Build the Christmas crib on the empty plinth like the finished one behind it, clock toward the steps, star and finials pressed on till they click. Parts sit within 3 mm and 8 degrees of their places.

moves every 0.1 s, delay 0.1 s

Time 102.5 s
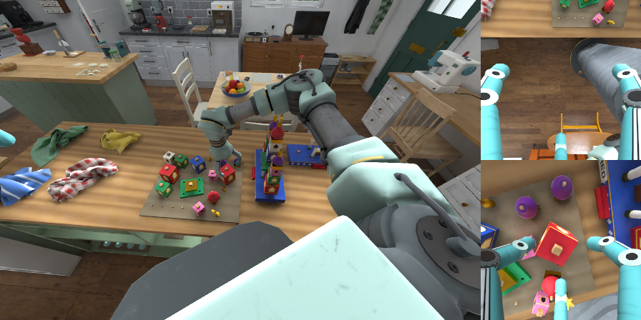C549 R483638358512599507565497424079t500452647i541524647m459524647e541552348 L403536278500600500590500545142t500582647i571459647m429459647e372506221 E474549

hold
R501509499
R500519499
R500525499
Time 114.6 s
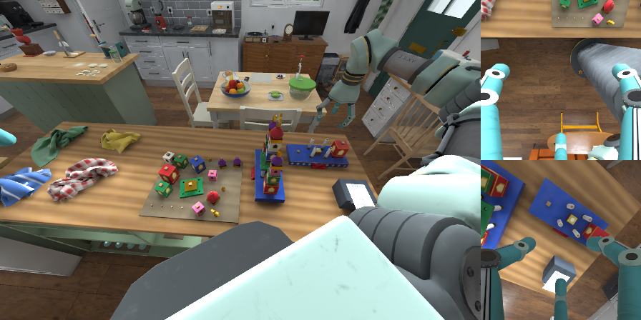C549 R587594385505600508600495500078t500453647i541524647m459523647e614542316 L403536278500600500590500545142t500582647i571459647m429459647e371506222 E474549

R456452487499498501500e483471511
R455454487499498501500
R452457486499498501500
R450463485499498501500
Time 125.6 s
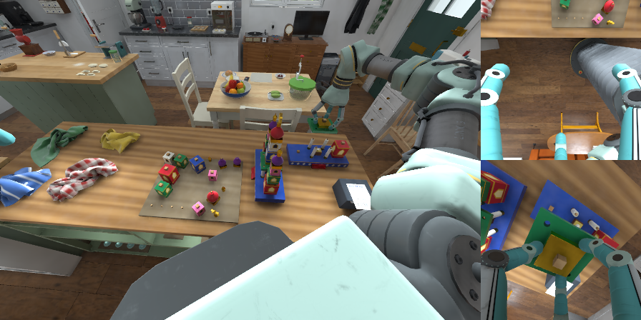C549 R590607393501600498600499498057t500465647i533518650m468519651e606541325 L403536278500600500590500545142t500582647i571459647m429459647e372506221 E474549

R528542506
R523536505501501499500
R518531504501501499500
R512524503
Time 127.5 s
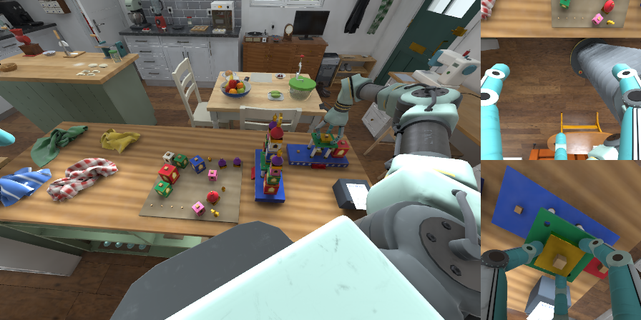C549 R602630397502600499600498495057t500465647i533518650m468519651e603553329 L403536278500600500590500545142t500582647i571459647m429459647e372506221 E474549

R498506499
R500506498
R500505498
R500504498
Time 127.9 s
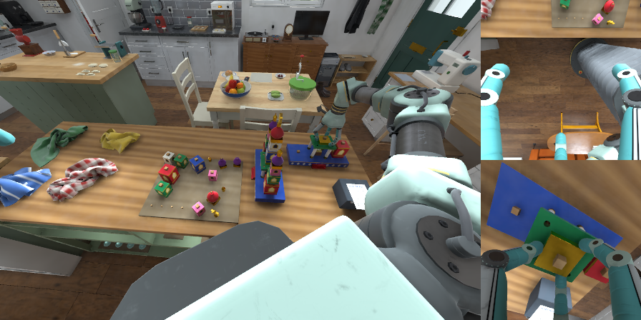C549 R602634397504600498600496495057t500465647i533518650m468519651e601554330 L403536278500600500590500545142t500582647i571459647m429459647e372506221 E474549

R499502498
hold
R499499498
hold
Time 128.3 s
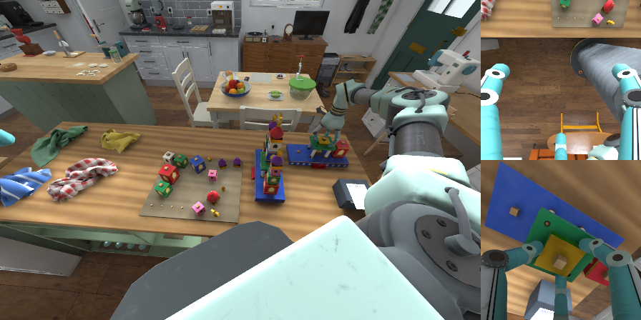C549 R601635397504600499600496495057t500465647i533518650m468519651e601555330 L403536278500600500590500545142t500582647i571459647m429459647e372506221 E474549

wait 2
Rt500499500i493497499m507497499
Rt500499500i500500501m501500500
Rt500499500i501501500m499501500
Rt500498500i502502500m498502500
Rt500496500i503502499m497502499
Rt500492500i508505498m493504498
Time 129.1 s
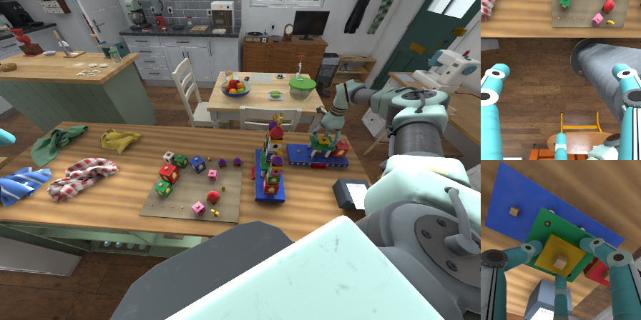C549 R602635397504600499600496495061t500463647i534519650m466520651e601555330 L403536278500600500590500545142t500582647i571459647m429459647e372506222 E474549

Rt500488500i511508496m490506496
Rt500492500i510507496m494503497
Rt500498500i502502498m498501498
Rt500502500i498499499m501499499
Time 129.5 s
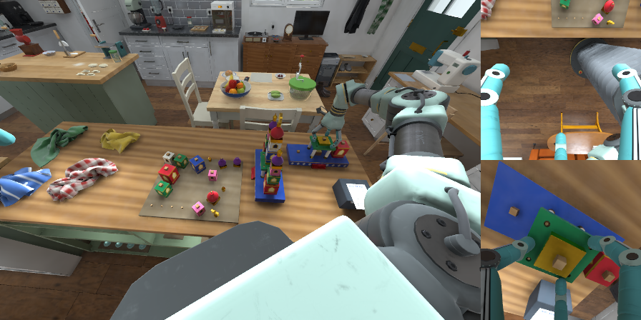C549 R602635397504600498600496495081t500452647i543525647m458524648e600555330 L403536278500600500590500545142t500582647i571459647m429459647e372506221 E474549

Ri496498500m502499499
Ri497498500
Ri498499500
hold
R497492497
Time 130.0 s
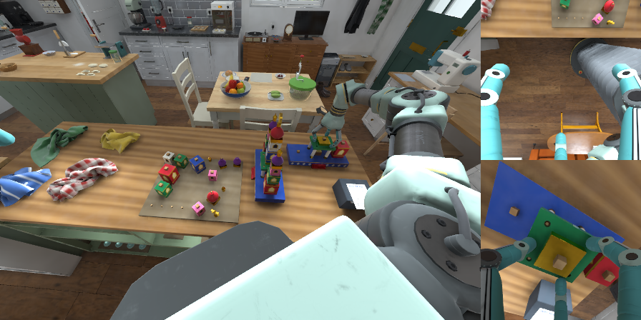C549 R602635397504600498600496495076t500454647i540523646m460523647e601555330 L403536278500600500590500545142t500582647i571459647m429459647e372506221 E474549

R492482496
R484468494
R476457491501502501500
R469450489
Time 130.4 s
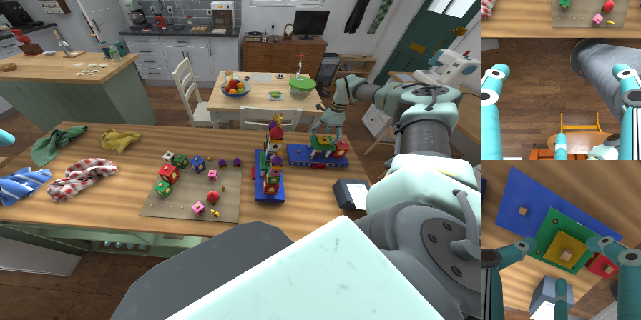C549 R598628396504600499600496495076t500454647i540523646m460523646e602552329 L403536278500600500590500545142t500582647i571459647m429459647e372506221 E474549

R466448488500503501500
R464447488500502501500
R464448488500503501500
R464448488500502501500
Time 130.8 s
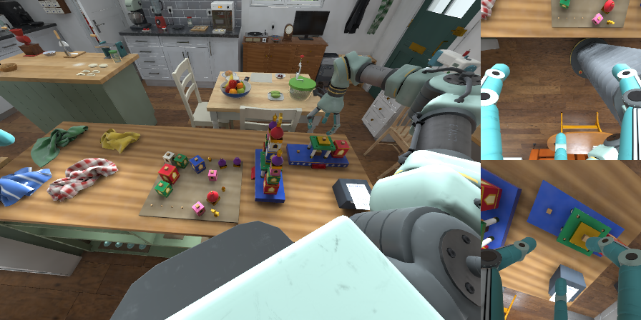C549 R585609392503600500600497491076t500454647i540523646m460523646e606544326 L403536278500600500590500545142t500582647i571459647m429459647e372506221 E474549

R464448488500502501500
R463447487500502502500
R463447487500503502500
R462449487e485473505
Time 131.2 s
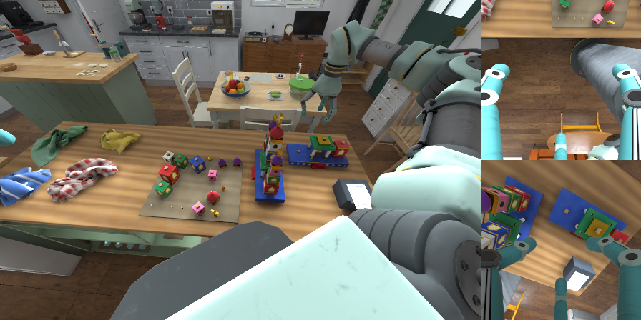C549 R572590388501600500599499488076t500454647i540523646m460523646e605537325 L403536278500600500590500545142t500582647i571459647m429459647e372506221 E474549

R460452486501502501500e482472507
R455456485501502501500
R451462484501503501500
R447468483500503501500
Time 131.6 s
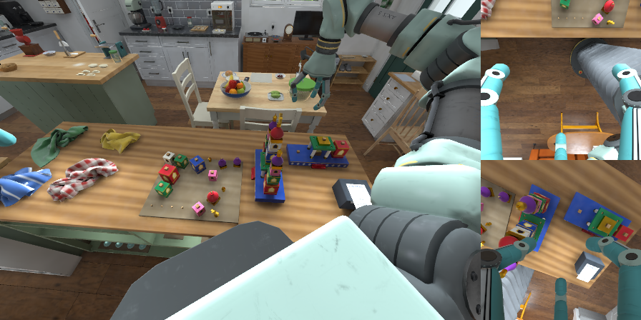C549 R557574383499600501599501485076t500454647i540523646m460523646e600528326 L403536278500600500590500544142t500582647i571459647m429459647e372506221 E474549

R444476482500502501500
R442484481500502502500
R441491480501502502500
R441498480501502502500
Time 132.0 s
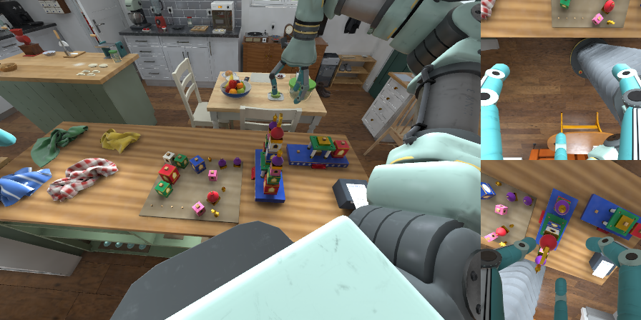C549 R536566377498600502598502482076t500454647i540523646m460523646e591521330 L403536278500600500590500545142t500582647i571459647m429459647e372506221 E474549

R440503481501502501500
R441509481500502502500
R442513481500503502500
R444518482
